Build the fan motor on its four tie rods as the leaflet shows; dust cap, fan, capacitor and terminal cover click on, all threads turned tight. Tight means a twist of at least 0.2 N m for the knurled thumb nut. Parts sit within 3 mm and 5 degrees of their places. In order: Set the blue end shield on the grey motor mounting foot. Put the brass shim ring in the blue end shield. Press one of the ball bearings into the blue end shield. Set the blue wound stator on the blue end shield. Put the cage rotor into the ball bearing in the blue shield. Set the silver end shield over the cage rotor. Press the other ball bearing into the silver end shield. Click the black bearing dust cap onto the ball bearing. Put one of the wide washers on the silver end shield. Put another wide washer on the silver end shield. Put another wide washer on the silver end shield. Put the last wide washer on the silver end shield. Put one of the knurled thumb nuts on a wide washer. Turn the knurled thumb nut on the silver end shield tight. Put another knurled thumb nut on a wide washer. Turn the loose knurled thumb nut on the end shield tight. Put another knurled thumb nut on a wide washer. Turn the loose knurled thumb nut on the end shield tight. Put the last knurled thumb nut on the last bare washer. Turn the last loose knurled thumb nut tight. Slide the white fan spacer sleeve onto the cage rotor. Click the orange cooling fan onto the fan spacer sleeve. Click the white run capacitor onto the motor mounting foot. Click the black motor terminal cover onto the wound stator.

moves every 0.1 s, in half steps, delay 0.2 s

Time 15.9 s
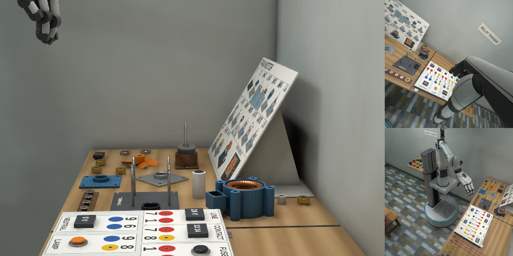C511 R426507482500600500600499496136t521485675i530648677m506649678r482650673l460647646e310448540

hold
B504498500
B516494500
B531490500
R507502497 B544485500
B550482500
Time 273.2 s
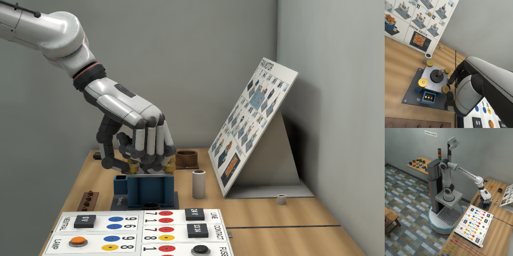C511 R473577536500600501598500479011t516542655i525588656m509562605r486557593l470556584e342488514

Rt511510497
Rt512512496
R507498507t512514496
R510498510t512515495
R511496512t512516495
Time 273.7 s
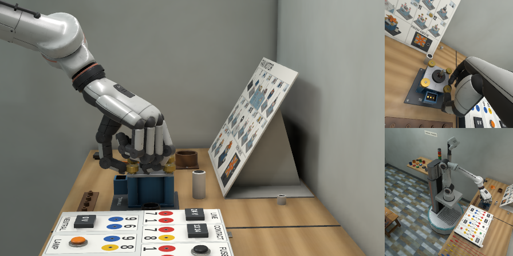C511 R472577537501600501598499479016t522538656i525588656m509562605r486557593l470556584e342488514

R512496511t512518494
Rt505519494
Rt501516494
R507498497t495512496i500502501
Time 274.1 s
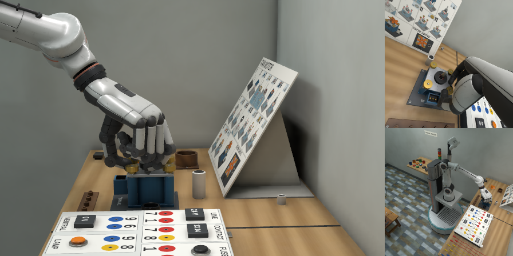C511 R473577539501600501598499479008t536545655i525587656m509562605r486557593l470556584e342487514

R507498497500502500500t492510496
R506498499502512501500t490509496
R504500501501524503500t490508496
R504500501501530503500t491507496
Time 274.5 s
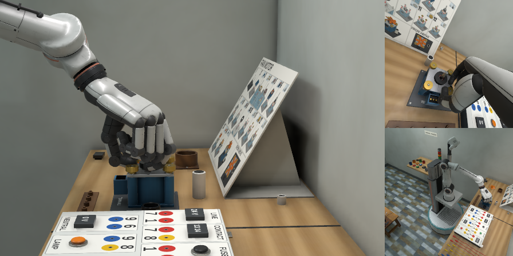C511 R473577540502600501597499476005t535549654i525587656m509562605r486557593l470556584e343487514

R503498499501530503500t491507496
R503498499502530501500t492506496
R502494501500526500500t493505497
R500476500499516502500
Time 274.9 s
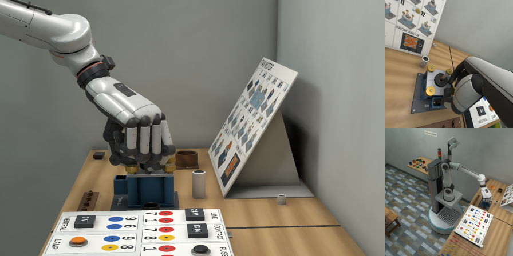C511 R473577541501600501589499455005t527548654i525588657m509562605r486557593l470556584e347487514

R499454497t496504497
R507440493502494501500t498502499
R522440489502486501500t502495502
R550458481502482501500t504493503
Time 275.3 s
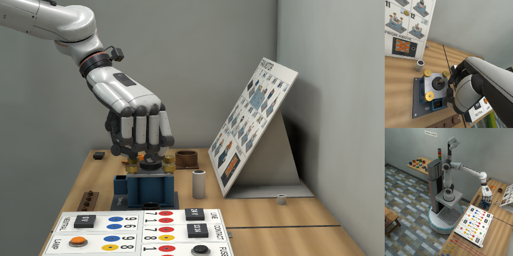C511 R473571542501600500585499447001t520553651i525588657m509562605r486557593l470556584e349487515

R575482472500478500500
R590506468500474500500
R599520466500472500500
R601528473501472498500t500499501
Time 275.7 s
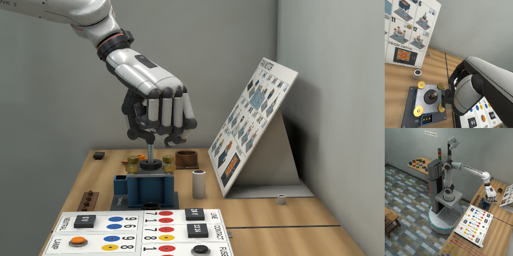C511 R486564537500600501592500460008t524546654i525588657m509562605r486557593l470556584e353486517

R602528483501472496500
R602530497501472496500
R599532512501474496500
R598532527501474496500
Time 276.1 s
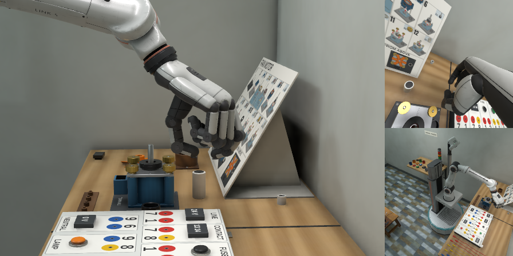C511 R507570533499600500598501481009t524545655i525588657m509562605r486557593l470556584e371488520

R593530538501472496500
R591530548501472496500
R586534552503472495500
R577538551503474495500
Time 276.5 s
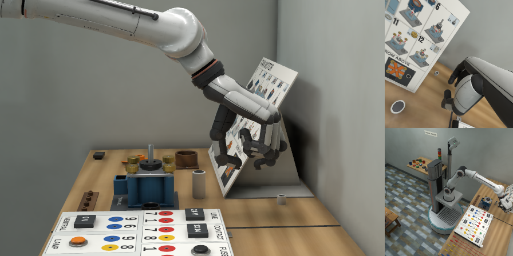C511 R528576539499600500600501501009t524545655i525588657m509562605r486557593l470556584e392495522

R565540543502478497500
R541538529502486497500
R517532514502492497500
R502516504
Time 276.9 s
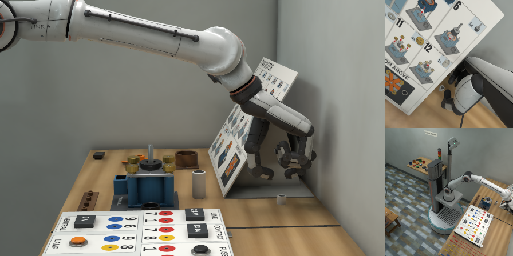C511 R544585549499600500598501519009t524545655i525589657m509562605r486557593l470556584e410506524

hold
hold
R498498499501500498500
hold
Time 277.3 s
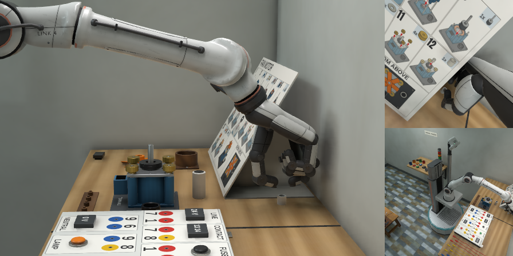C511 R546588550500600500598500522009t524545655i525589657m509562605r486557593l470556584e413508525

hold
R497498501
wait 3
R498510499
R497520498
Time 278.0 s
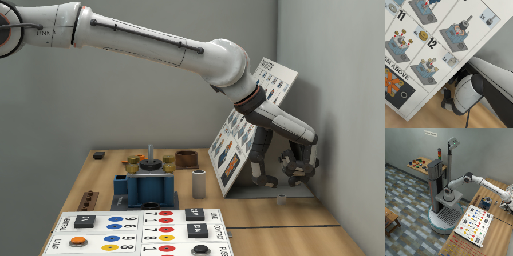C511 R546588550501600501598499522009t524545655i525589657m509562605r486557593l470556584e413508524

R497524498
R498518499
R498512499
hold
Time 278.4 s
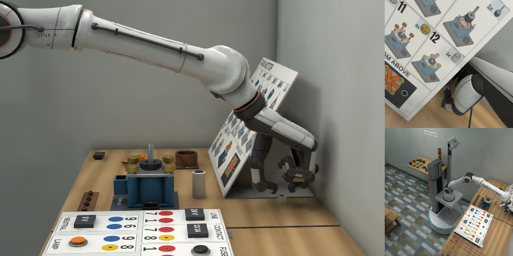C511 R545591550500600501598499522009t524545655i525589657m509562605r486557593l470556584e413508525

hold
Rt500503500i500497500
Rt500505500i500495500
Rt500505500i500495500
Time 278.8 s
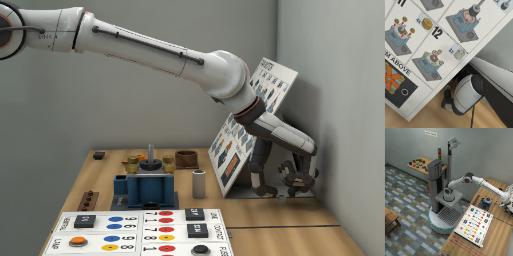C511 R545593550501600501598499522009t524545655i525589657m509562605r486557593l470556584e413508525

Ri500494500
Rt500503500i501494500
Rt500498499i500499499
Rt501501498i501497498m500500499r500500499
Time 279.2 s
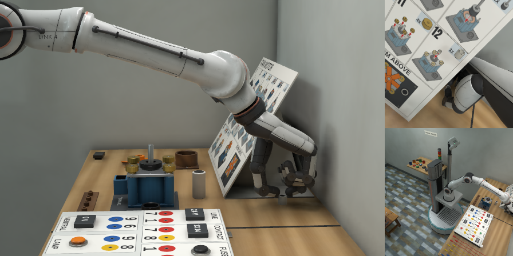C511 R545593550501600501598499522001t524550655i525583658m509562605r486557593l470556584e413508525

Rt501504497i501496497m500500496r500500496l500500497
Rt501506498i501494497m500500495l501500496
R498494499m500500495r500500496l501501496
R498490499t500505498i500495498m500500495r500500496l501501496
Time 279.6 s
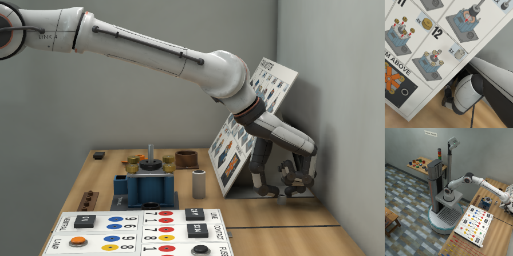C511 R545593550501600501598499522001t525549654i526582657m509562603r486557592l470556583e413508525

R497476498t500503499i501497499m500500496r500500496
R492464494i501497499m500500496r500501496l500501497
R474452485m500501497l500501497
R452450474r499502498
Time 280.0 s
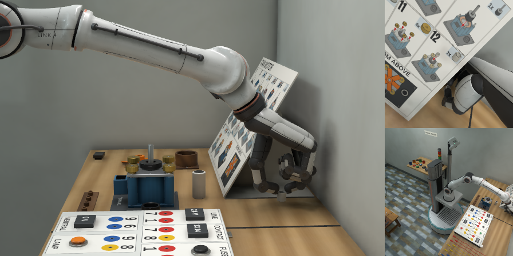C511 R545590550501600501598499522001t525549655i526582657m509562596r486557586l470557578e413508524

R433448463
R422450458t500504498i500496498m500500499r499501499
R416454456i500495498m500500498r500501498l500501499
R413456461t500505498m500501497r500501497l500501498
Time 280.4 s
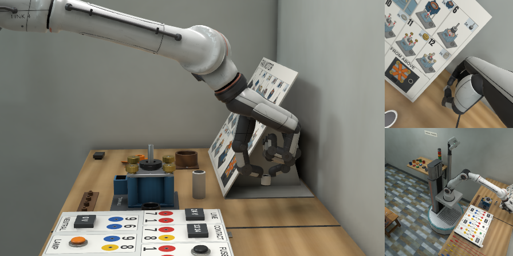C511 R534580544502600501598498521002t525549655i526582657m509563594r486559583l470558575e403500522

R411456470t500506498i501494497m500501497
R408454482t500507497r500502498
R407454497i501493496l500501499
R408454509m500500499
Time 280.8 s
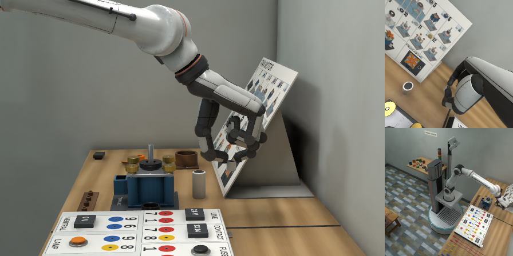C511 R519572537502600501598498521002t524549655i526582657m509564591r486560581l469559573e384491519

R408456524
R408456534r499500499
R415462538
R419468539
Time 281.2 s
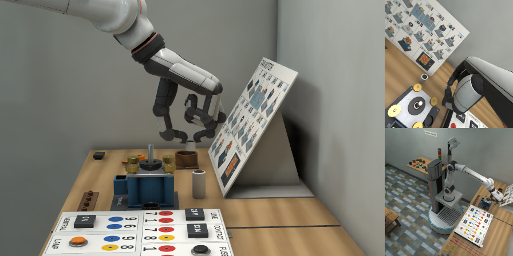C511 R496561540502600501598498521002t524549655i526582657m509564589r486561580l469560573e364487518

R434484532
R451500525
R474516513
R491520503
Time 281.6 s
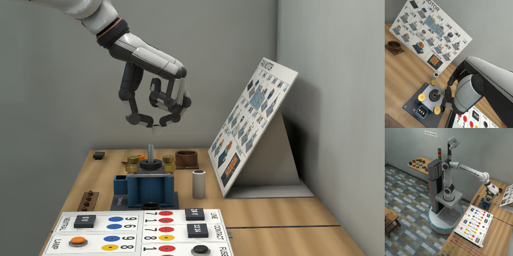C511 R482556547502600501598498521002t524549655i526582657m509564589r485561579l468560572e348487516

R498516499t500506497i501494497
Rt500504498i501496498
Rt500503498i501497498m500500502r500500501l501499501
Rm500500503r500499502l501499502
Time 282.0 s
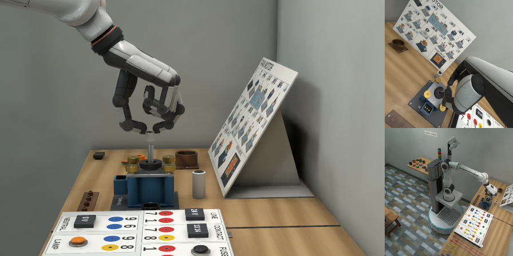C511 R479560548501600501598499522002t524549655i526582657m509564589r485561579l468560572e346487516

Rt500503499m500499503r500499503l501499502
Rm500499502l501499502
hold
hold
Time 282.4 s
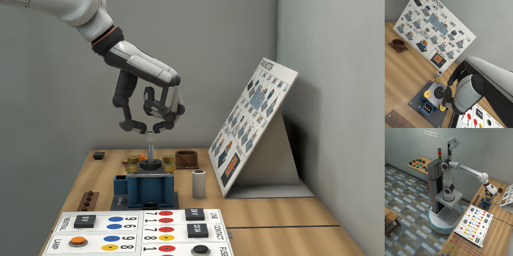C511 R479560548501600501598499522002t524549655i526582657m509563592r485560582l469559574e346487516

R501506498
R501512498498498499500
R501514498
R500512500
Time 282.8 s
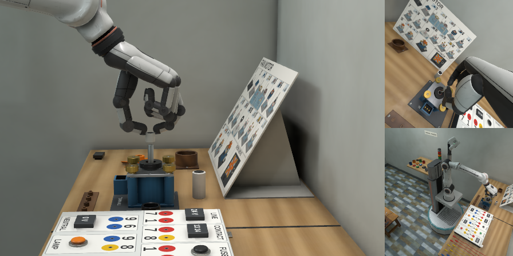C511 R479561548501600501598499522002t524549655i526582657m509563593r485560583l469558575e346487516

hold
R498502499
hold
hold
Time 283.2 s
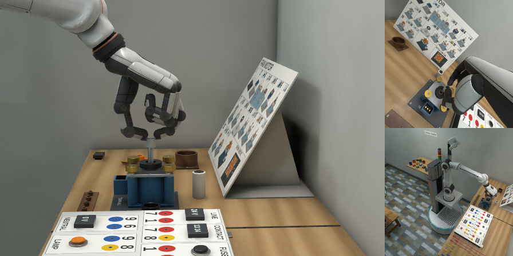C511 R479563548501600500597499522002t524549655i526581656m509563593r485560583l469558575e347487516

R498512499i500498499m500500501
R498528499m500499513r500497511l501498509
R498538499t501507497i501494497m500499509r500498508l501498507
R500536500t502512495i502489495m500501501r500500501l501500501
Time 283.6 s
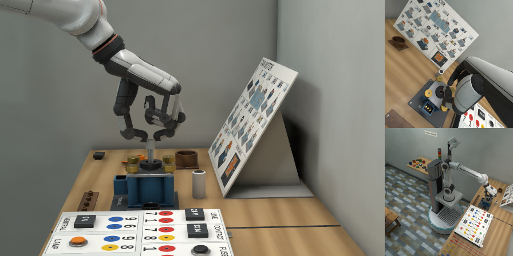C511 R479565548501600500597499522001t524549655i526581656m509562594r486560583l469558576e347487516

R500530500t502514494i502488494m500500495r500500496
R500522500m500500496r500501496l501501497
R500518500t503517492i503485492m500500496r500501496l501501497
R498526499t503520490i503483490m500500496r500501496l501501497
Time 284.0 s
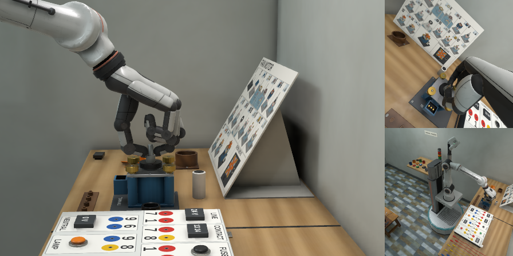C511 R479572548501600500597499522001t524549655i526581657m509562599r486558588l470557580e348487516

R498532499t504523489i504481489m500500496r500501496l500501497
R497534501t505525488i505478488m500500496r500501496l500501497
R497532501t505528486i505476486m500501497l500501497
Rt505529486i505475485m500501497r499501497
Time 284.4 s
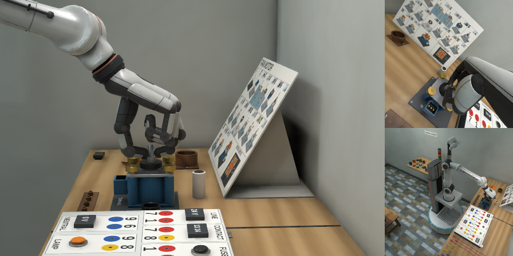C511 R479573548502600501597498522002t523549654i526581655m509562593r486559583l469558575e348487516

Rm500502498r499502498
hold
hold
hold
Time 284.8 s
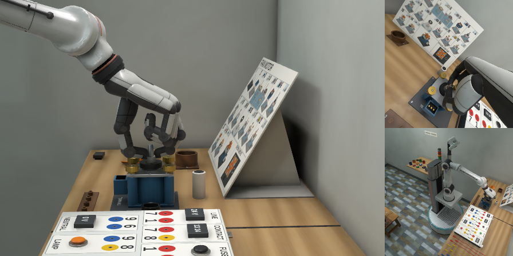C511 R479573548502600501597498522003t523549653i527581656m509564589r485561580l469559573e348487516

hold
R499524502t504522491i503480489
R499518502t501508498i501493497
R499514502t500499500i499500500
R499508502t500498500i499501500
R499502502
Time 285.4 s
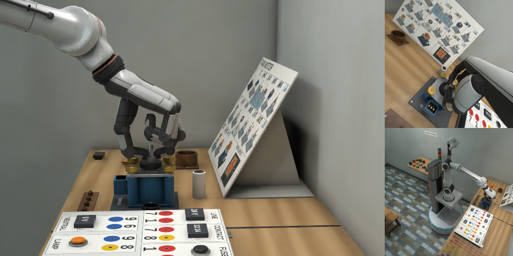C511 R479573548502600501597498522002t523549653i528581656m509564589r485561579l469559573e348487516

R497492501i500501500
R498474499
R500460500t500499500i499501500
R498458506t500493501i498510500m500498507r500499502l500500503
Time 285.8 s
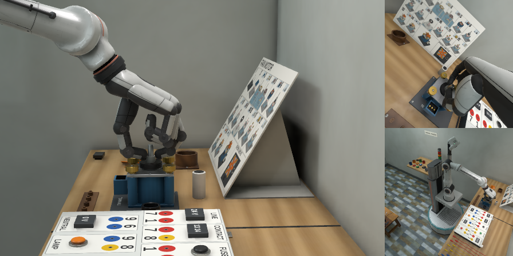C511 R479573548501600500597499522005t523547653i527583656m509564589r485561579l469559573e349487516

R497464515t501494501m500497510r500497509l500499505
R493480539m500498511r501498506l501496506
R489496565m500500508r500499503l501497507
R487508586m499501506r500498505l500500504
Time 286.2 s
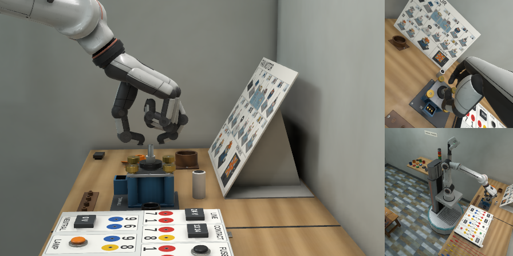C511 R479566549501600500597499522012t523543654i525589656m509562593r485560581l469559574e347487516

R484514596l500501504
R484518601m500500502r500499504l501500502
R485520599r500500503
R484522601r500501502l501499501
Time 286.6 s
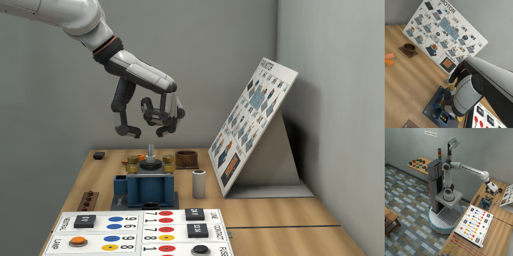C511 R476566567501600500598499522016t524541654i525593656m509562605r486556591l469557582e350487516

R483524598
R484522596r500501501
R483524598
R483524598
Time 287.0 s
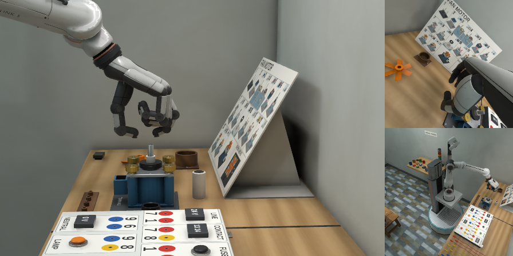C511 R473571589501600499598499522015t524541654i525593656m509561605r486557593l470556584e358486519

R483526598
R484528596
R485530592
R487532586
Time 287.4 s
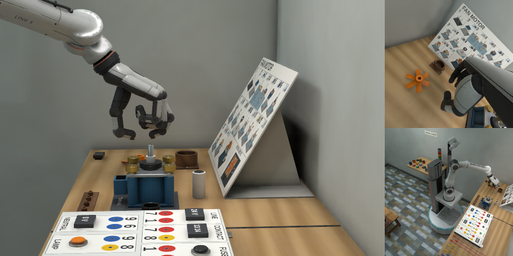C511 R469576611501600499597499522015t524541654i525593656m509561605r486557594l470556584e366488528

R488532570
R493530541
R496524517
R499512502
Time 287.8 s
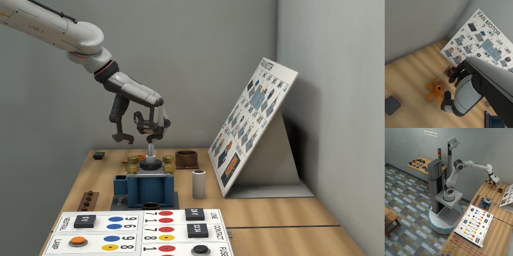C511 R467582628501600499597500522015t524541654i525593656m509561605r486557594l470556584e373491539

hold
hold
hold
hold
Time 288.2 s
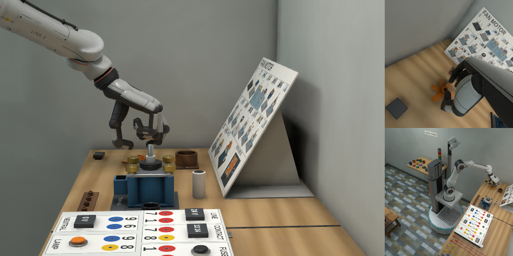C511 R466587632501600500597499522015t524541654i525593656m509561605r486557594l470556584e374492541

R499510497
R499520497502502501500
R499524497
R499518497
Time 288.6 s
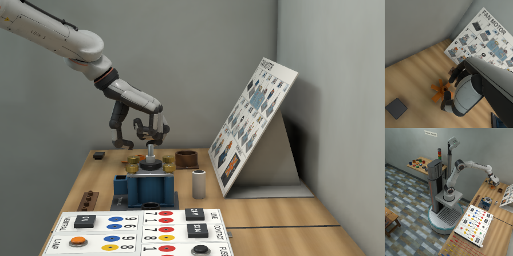C511 R466587632501600500597499522015t524541654i525593656m509561605r486557594l470556584e374492541

R499510497
hold
R498498499
Rt501502500i500498500
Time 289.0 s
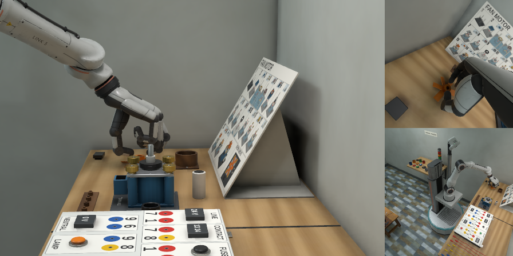C511 R466592632500600501598500522015t524541654i525593656m509561605r486557594l470556584e375492542

Rt501505500i500496500
Ri500496501
Ri500495500
Ri501495500
Rt500502501i501495500
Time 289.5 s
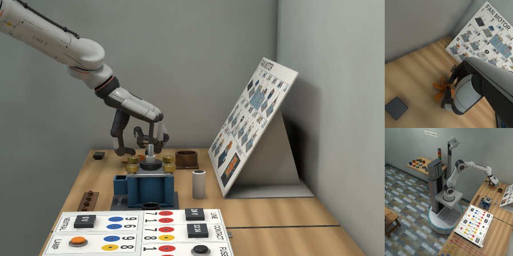C511 R466592632500600501598500522009t525545654i525589657m509561605r486557594l470556584e375492542

Rt500502501i501495500
Rt500500499i500498499
Rt500504497i500496497m500500497r500500497l500500498
Rt501508496i501493496m500499495r500500496l501500496
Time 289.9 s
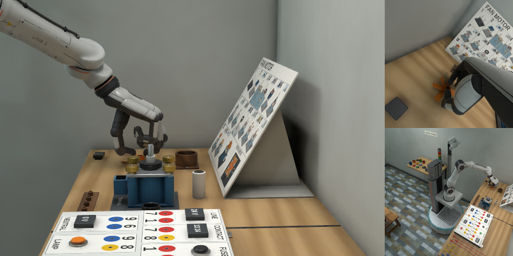C511 R466592632500600501598500522007t525545655i526585657m509561605r486557594l470556584e375492542

Rr500500496l501501496
R498496499t501510496i502491496m500500495r500500496l501501496
R499490497m500500495r500500496l501501496
R499476497m500500496r500501496
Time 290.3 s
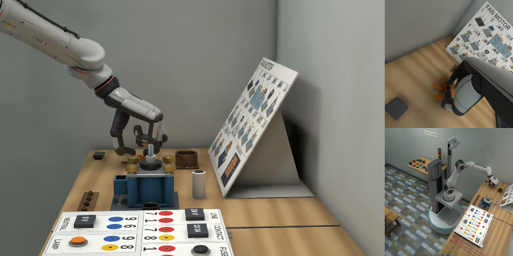C511 R466592632500600501598500522006t525545654i525585656m509561601r486557590l470556581e375492542

R500460493m500500496r500501496l500501497
R503446471m500500496r500501496l500501497
R506438446m500500496r499501496l500501497
R510440426m500501497r499501497l500501497
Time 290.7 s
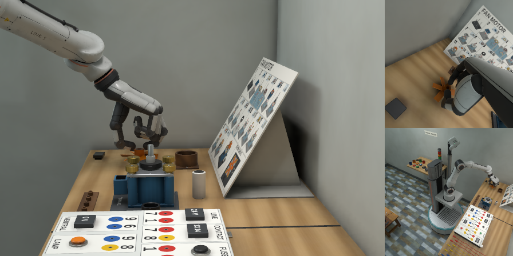C511 R466586631500600501598499522006t525545655i526585656m509561594r486558584l470558576e374492541

R512448413
R512454409m500502498r500502498l500501499
R513456404
R515462405
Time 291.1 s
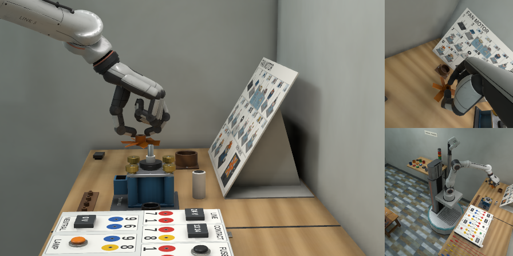C511 R469574614500600501598499522007t525545655i526585656m509562591r486559581l469559573e368488531

R515464405
R514466403
R512468401
R512468401
